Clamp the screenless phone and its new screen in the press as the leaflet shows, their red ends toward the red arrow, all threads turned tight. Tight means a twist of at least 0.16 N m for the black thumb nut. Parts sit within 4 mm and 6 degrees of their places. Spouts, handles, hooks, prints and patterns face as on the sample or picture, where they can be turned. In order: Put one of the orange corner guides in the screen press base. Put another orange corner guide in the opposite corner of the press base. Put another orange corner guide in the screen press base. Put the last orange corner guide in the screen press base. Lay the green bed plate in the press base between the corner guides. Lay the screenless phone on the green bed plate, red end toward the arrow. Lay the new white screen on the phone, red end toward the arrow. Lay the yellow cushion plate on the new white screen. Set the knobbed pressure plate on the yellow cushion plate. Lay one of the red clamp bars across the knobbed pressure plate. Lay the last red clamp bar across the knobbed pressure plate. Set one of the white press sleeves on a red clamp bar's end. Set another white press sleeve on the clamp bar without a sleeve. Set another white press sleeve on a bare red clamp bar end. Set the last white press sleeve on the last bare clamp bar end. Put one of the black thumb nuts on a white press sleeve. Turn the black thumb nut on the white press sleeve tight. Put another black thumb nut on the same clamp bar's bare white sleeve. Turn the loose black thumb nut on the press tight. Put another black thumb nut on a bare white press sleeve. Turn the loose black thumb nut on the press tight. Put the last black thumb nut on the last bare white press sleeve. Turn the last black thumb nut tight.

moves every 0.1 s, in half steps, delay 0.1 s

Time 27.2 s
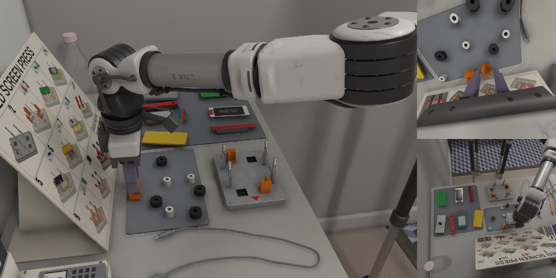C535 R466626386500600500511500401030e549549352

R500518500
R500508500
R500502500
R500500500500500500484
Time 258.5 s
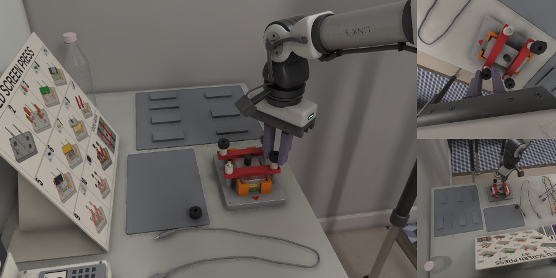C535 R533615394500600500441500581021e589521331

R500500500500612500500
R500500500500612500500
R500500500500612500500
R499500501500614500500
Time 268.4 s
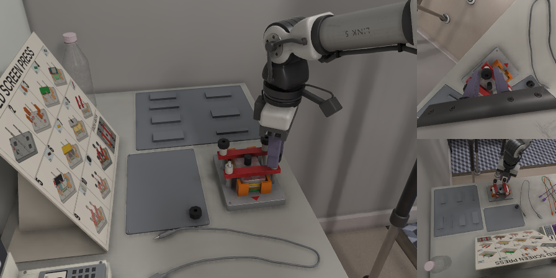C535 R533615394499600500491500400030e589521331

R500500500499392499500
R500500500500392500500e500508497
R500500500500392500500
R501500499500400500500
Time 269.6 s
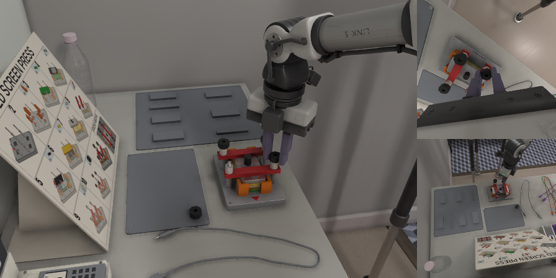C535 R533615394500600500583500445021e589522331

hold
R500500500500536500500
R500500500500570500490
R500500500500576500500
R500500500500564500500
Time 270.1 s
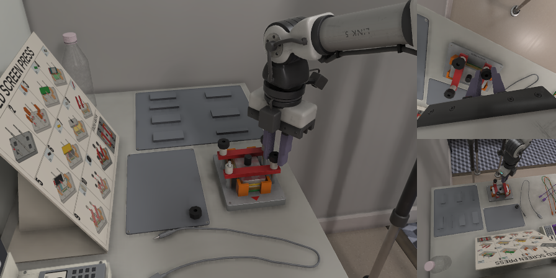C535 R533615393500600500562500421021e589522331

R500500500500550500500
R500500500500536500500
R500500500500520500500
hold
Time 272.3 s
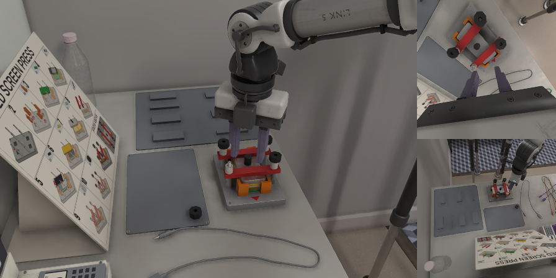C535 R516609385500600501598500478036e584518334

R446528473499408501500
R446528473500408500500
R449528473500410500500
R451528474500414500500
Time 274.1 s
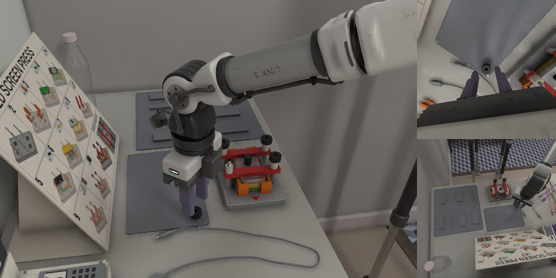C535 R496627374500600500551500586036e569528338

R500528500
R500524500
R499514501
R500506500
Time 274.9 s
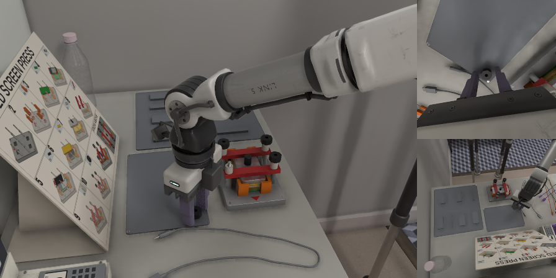C535 R496632374500600500552500586036e568531338

R500500500500500500500
hold
hold
hold
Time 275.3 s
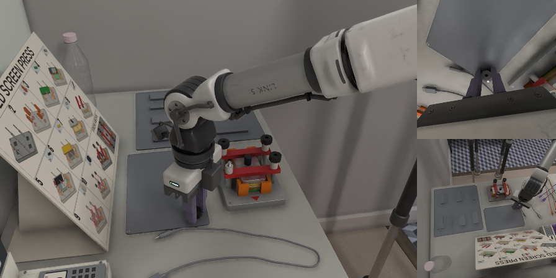C535 R496632374500600500552500586021e568531338

R500500500500500500492
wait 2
R501484501500496500500
R503468503500486500500
R509450510500460500500
R516442518500432500500
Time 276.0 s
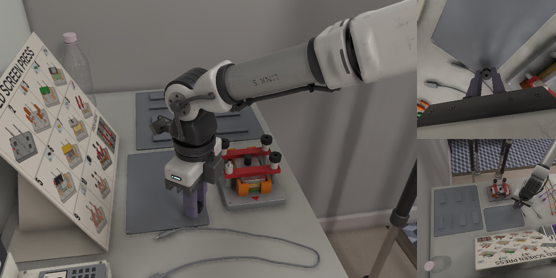C535 R496626375500600500539500592021e569526338

R520448520500414500500
R521460521500408500500
R521470521501406499500e514482498
R521474521501406499500e516494494
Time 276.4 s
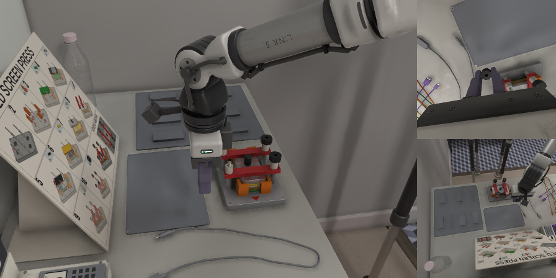C535 R501616379499600500476500597021e572518339

R521478521500406500500e514494495
R521478521499406499500e513500494
R523478523499408499500e512496495
R521480521500408500500e513506491
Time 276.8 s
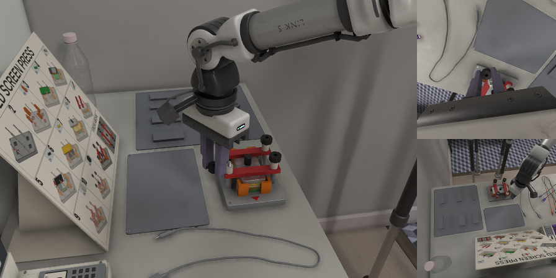C535 R505611384500600500420500560021e575517338

R521480521500410500500e509502495
R520484520501412499500e510506494
R517488519500418500500e507510493
R516494518500426500500e504506496
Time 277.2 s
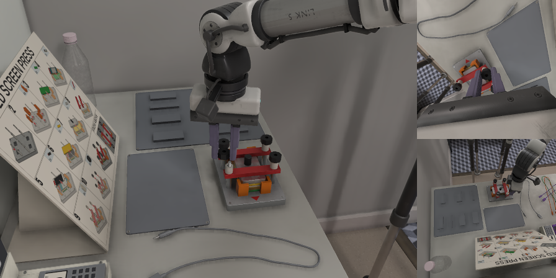C535 R510608388500600500400500500021e578518336

R513502512500444500500
R509510508501464499500
R504512504500482500500
R501510501
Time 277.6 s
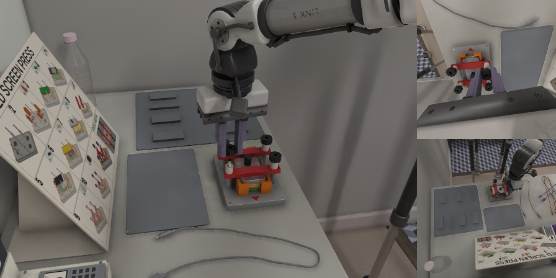C535 R512609390500600500404500471021e578518336

R500506500
hold
hold
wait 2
R500508500
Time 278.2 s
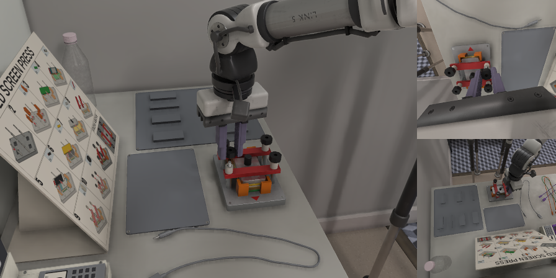C535 R512610390500600500404500471021e577518336

R500516500
R500518500
R500514500
R499512499
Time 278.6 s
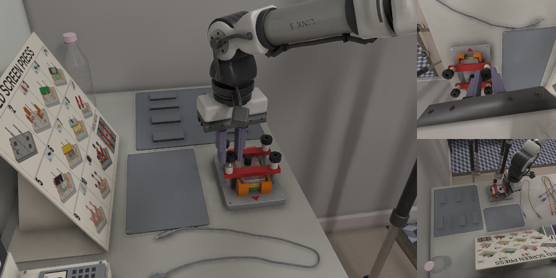C535 R512613390500600500404500471021e577520336

R500510500
R500506500
hold
hold
R500504500500546500490
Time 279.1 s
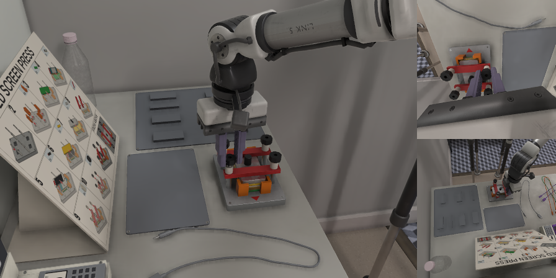C535 R512614390499600500404500471021e576521336

R500504500500592500500
R500504500500614500500
R500504500500616500500
R500504500500616500500
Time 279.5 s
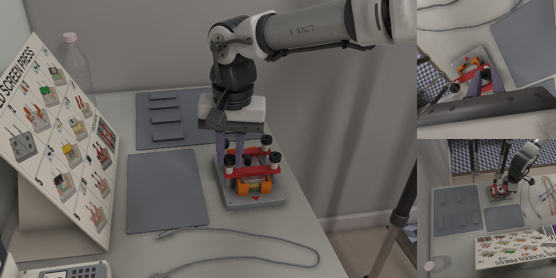C535 R511614390499600500406499533021e577522335

R500504500500616500500
R500504500500616500500
R500504500500614500500e502516496
R500504500500614500500
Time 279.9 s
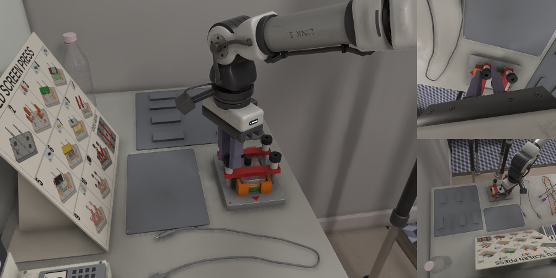C535 R511614390500600500461500592021e577525335

R500504500500616500500
R500502500500616500500
R500502500500616500500
R500502500500616500500
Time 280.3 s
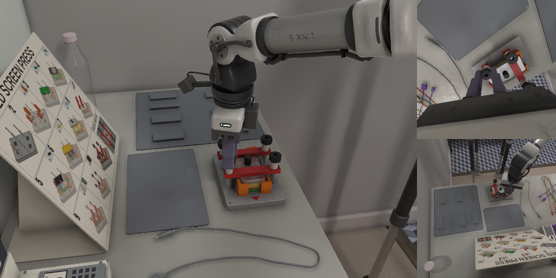C535 R511614390500600500542500591021e577527334

R500502500500616500500
R500502500500616500500
R500502500500616500500
R500502500500614500500
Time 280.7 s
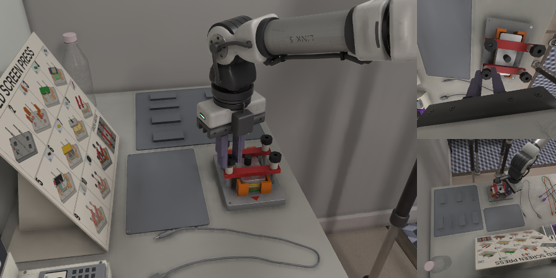C535 R512614390500600500596500529021e578528334

R500502500500614500500
R500502500500616500500
R500502500500616500500
R500502500500616500500
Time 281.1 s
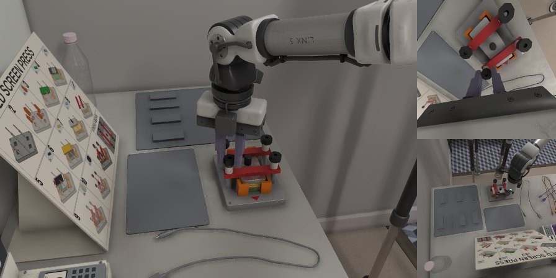C535 R512614390500600500580500440021e578529333

R500502500500616500500
R500502500500616500500e500516497
R500502500500614500500
R500502500500614500500
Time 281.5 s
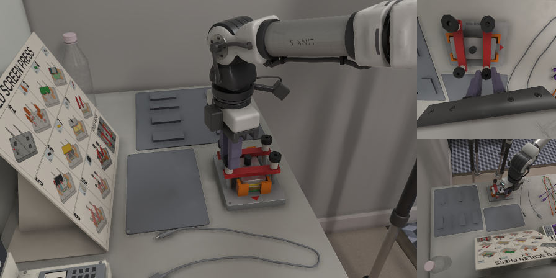C535 R512614390500600500519500402021e578531333

R500502500500606500510
R499502501500568500509
R499502501500526500500
hold
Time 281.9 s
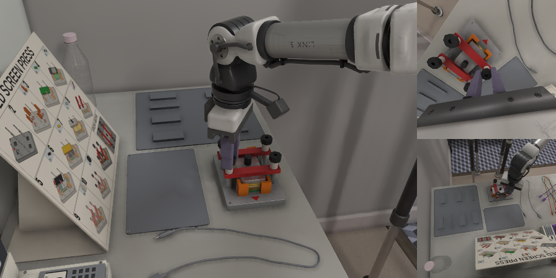C535 R511614390500600500459500409031e578532333

R500500500500494500500
R501500499500456500500
R500500500500416500500
R500500500500396500500
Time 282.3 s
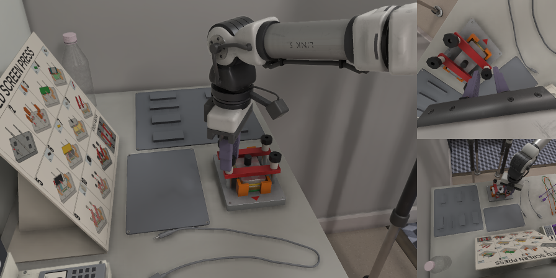C535 R512615390500600500478500402030e578531333

R500500500500394500500
R499500499500392500500
R500500500500392500500
R500500500500392500500
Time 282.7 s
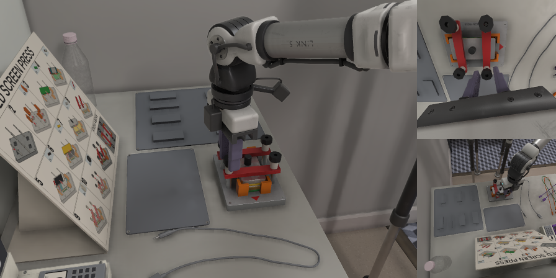C535 R511615390500600500554500416030e578530333

R500500500500394500500
R500500500500394500500
R500500500500392500500
R500500500500392500500e503504497
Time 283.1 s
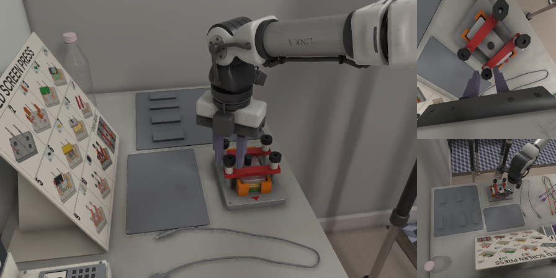C535 R511615390500600500597500478030e577529334

R500500500500394500500
R500500500501394501500
R500498500500392500500
R500500500500392500500
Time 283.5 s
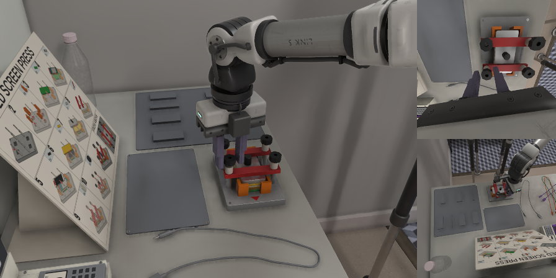C535 R511615390500600500585500553030e578528334

R500500500500392500500
R500500500500394500500
R500500500500394500500
R500500500500392500500
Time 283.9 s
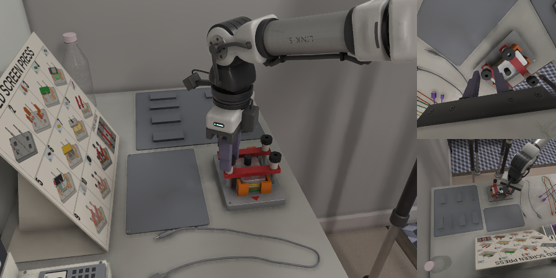C535 R511614390500600500522500597030e577527334

R500500500500392500500
R500500500500392500500
R500500500500394500500
R500500500500394500500
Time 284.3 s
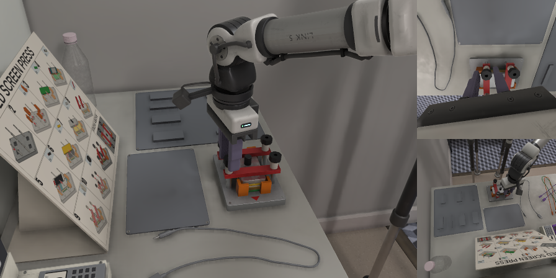C535 R511614390500600501446499584030e577524335

R500500500500392500500
R500500500499392499500
R500500500499394499500
R500500500500394500500e500494503
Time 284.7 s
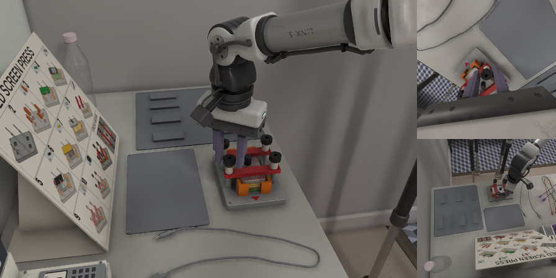C535 R511614390500600500402500522030e576522336

R500500500500400500500
R500498500500436500500
R500498500500476500500
hold
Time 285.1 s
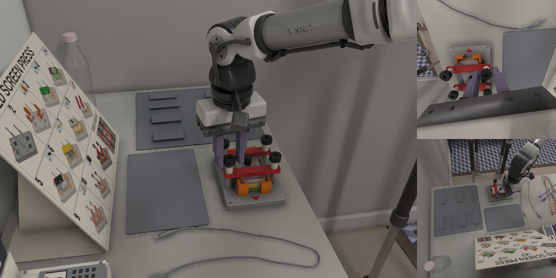C535 R511614390500600500406500465030e576521336

R500500500500500500485
hold
hold
hold
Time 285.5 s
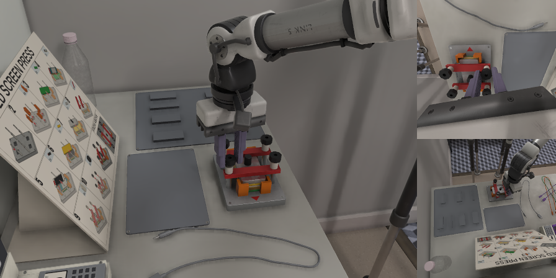C535 R511614390500600500406500465021e576521336

hold
hold
R500500500500546500500
R500500500500592500490
R500500500500612500500
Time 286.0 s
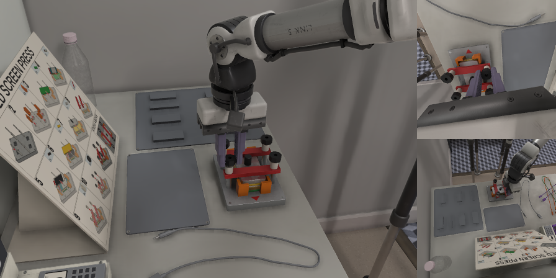C535 R512614390500600500400500497021e576522336

R500500500500614500500
R500500500500616500500
R500500500500614500500
R500500500500614500500
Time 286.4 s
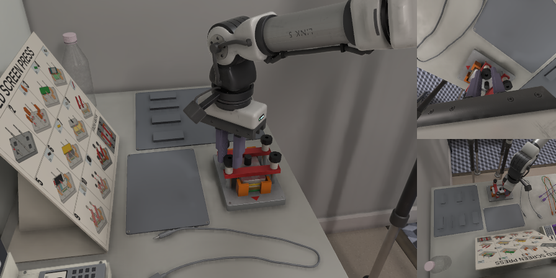C535 R512614390500600500431500572021e577524335

R500500500500614500500
R500500500500614500500
R500500500501614499500
R500500500500616500500
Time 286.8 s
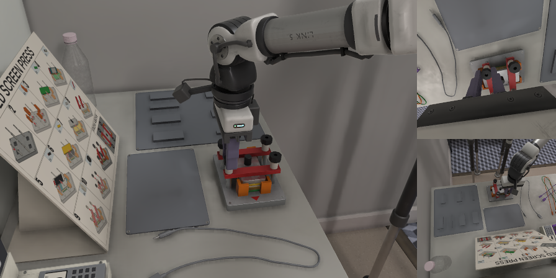C535 R512614390500600500507500600021e577526334

R500500500500616500500e503516495
R499500501501614499500
R499500501500614500500
R499500501500614500500
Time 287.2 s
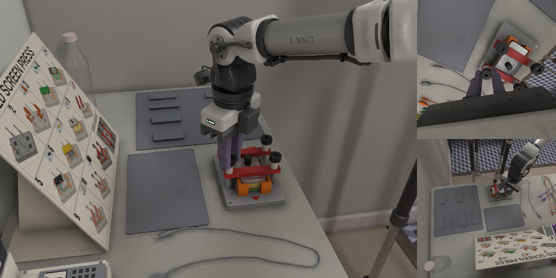C535 R512614390500600500579500562021e577528334

R500500500501614499500
R500500500500614500500
R499500501500614500500
R499500501501614499500
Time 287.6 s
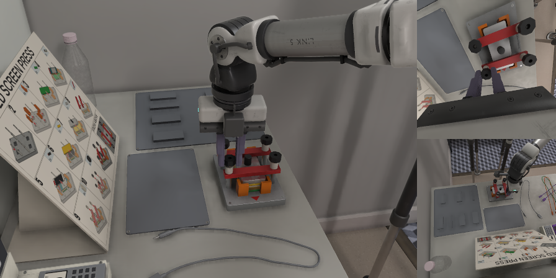C535 R512614390500600500599500483021e578529333

R499500501500614500500
R500500500500616500500
R500500500500616500500
R500500500500614500500
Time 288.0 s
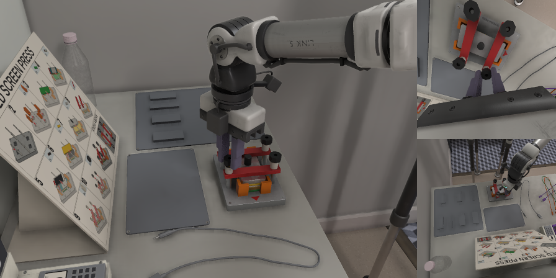C535 R511614390500600500553500415021e578530333

R500500500500614500500
R500500500500614500500
R500500500500606500510
R500500500500568500509
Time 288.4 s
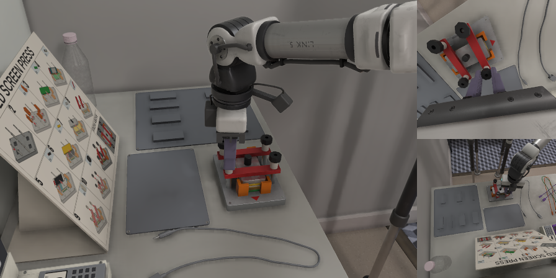C535 R511615390500600500475500403021e578531333

R500500500500526500500
hold
R500500500500500500500
hold
